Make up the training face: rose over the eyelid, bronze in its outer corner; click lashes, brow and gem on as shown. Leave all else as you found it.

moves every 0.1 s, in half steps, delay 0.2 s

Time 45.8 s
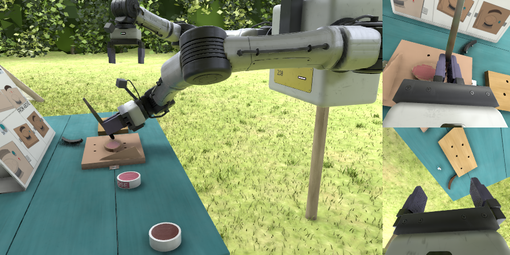C518 R443532533497599486401499517094e494512599 L435573471414541470467499594009e506519418

L496504510e496498519
L495504517
L491504524
L488504530
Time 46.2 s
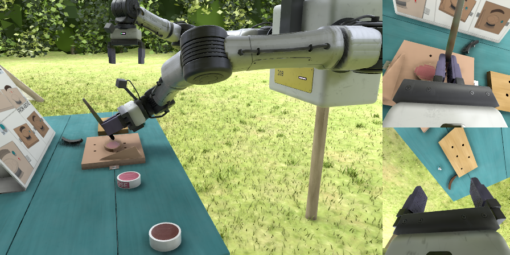C518 R443532532497599486401499516094e494512598 L435573471414541469466501594009e506518419

L491504530
L497504521
L500504511
L509504505
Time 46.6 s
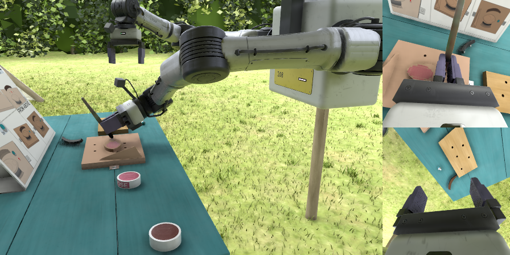C518 R443532532497599486401499517094e494513598 L433573475414541469466501594009e505519423

L514504499
L517504494
L515504487
L511504483
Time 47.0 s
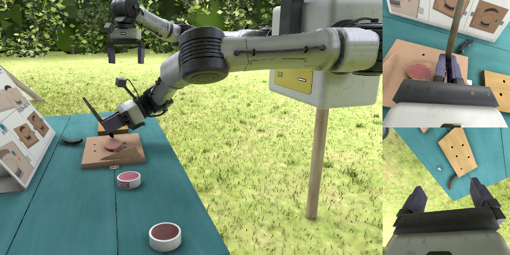C518 R443532533497599486401499517094e494513598 L434573476414540469466500594009e505519423

L508504480
L509504478
L508504477
L505504483
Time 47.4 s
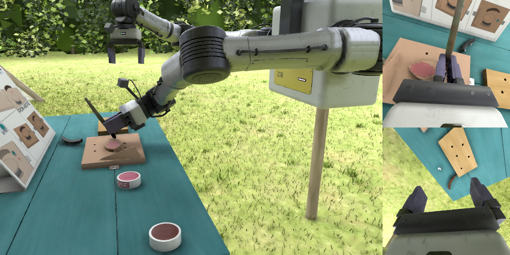C518 R443532533497599487401499517094e494513598 L436573474414541470467499594009e505519420

hold
hold
hold
L501504496
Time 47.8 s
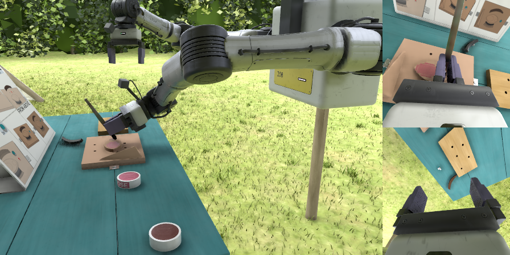C518 R443532533497599486401499517094e494513598 L436573471414541470467499594009e506518418

L497504503
L493504513
L491504522
L490504526
L491504524
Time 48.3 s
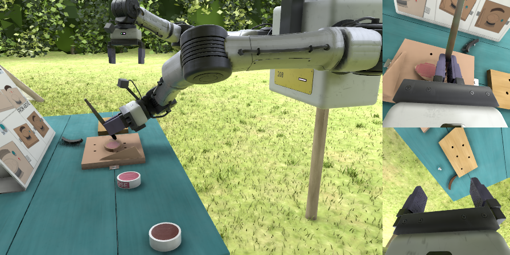C518 R443532532497599486401499516094e494513598 L436573471414541469466501594009e506518419

L494504521
hold
L500504508
L506504500
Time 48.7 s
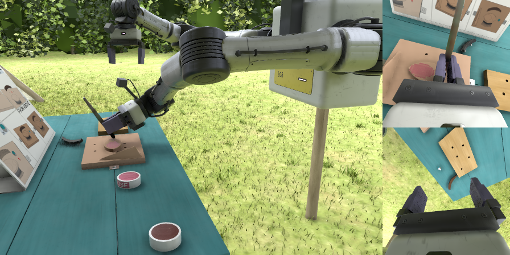C518 R443532532497599486401499516094e494513598 L435573474414541468466501594009e505519422

L510504490e502492486
L513504483
L513504477
L508504480
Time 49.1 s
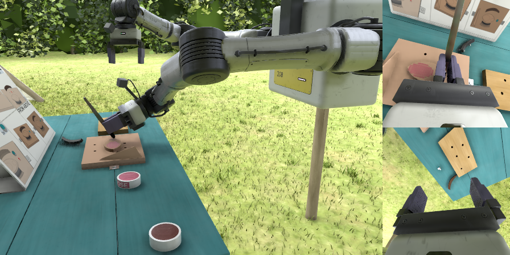C518 R443532533497599487401499517094e494512599 L435573474414540470467500594009e505519421

hold
L500504494
L499504504
L495504512
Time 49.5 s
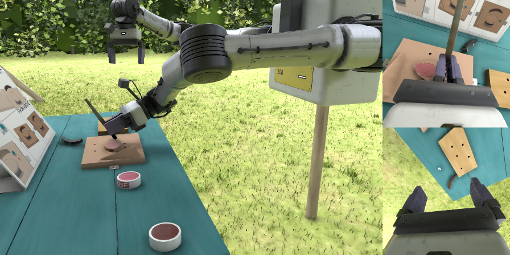C518 R443532533497599486401499517094e494512599 L436573472414541470467499594009e506518418

L492504520
L491504524
L491504524
hold
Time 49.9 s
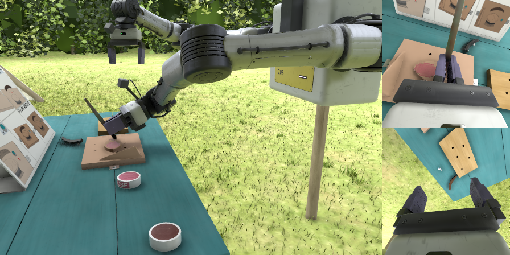C518 R443532532497599486401500516094e494512598 L436573472414541468466501594009e505518420

L499504513
L500504508
hold
L500502508
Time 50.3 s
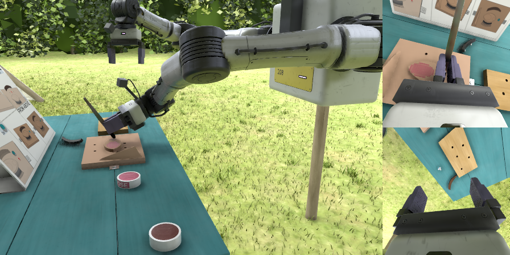C518 R443532532497599486401499516094e494512599 L435573474414540468466501594009e505519422

L500492508
L499480504
L498462487503500497500
L497456465505500491500
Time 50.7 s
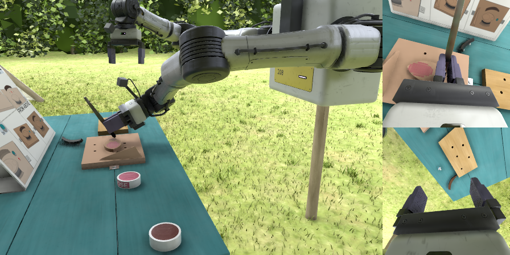C518 R443532533497599486401499517094e494512599 L435572476414541469467500594009e505519422

L499466436508498483500e513460436
L502484415512498475500e520464420
L506494399514498470500
L505498398516498468500
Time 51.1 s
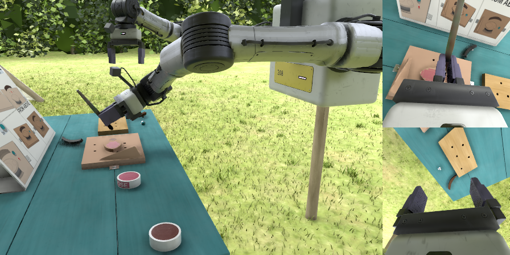C518 R443532533497599486401499517094e494512599 L435565466418550471466499594009e506512414

L504502416512498473500
L504502443508498483500
L503502473505498491500
hold
